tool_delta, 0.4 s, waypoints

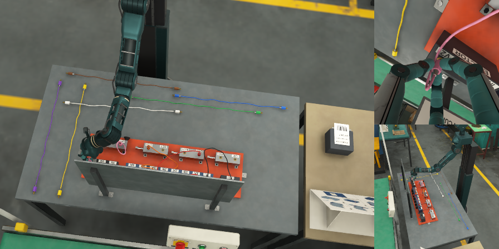R -333 1824 568, -20 94 -27, 98 17 -14, 11, tips 0 -13 154, 13 7 153, -12 7 153. Base. Camera 1927, 6 92 38, 100 -6 0

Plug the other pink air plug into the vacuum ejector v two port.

R501501503499502500515t500527482i466481473m535481473 B500500500
